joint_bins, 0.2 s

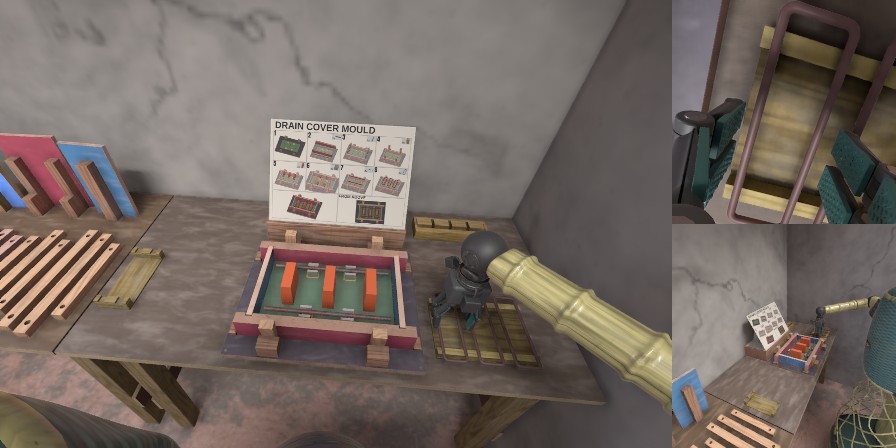R joints 113 110 54 124 -104 -83 35, 405 -613 818, -1 0 -100, -31 -95 0, 68. Torso joints 648. Base. Camera 66 -222 1492, 72 -19 -67, -23 -97 3

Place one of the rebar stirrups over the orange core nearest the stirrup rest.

126 126 122 126 125 135 129 156 128 128 128 128
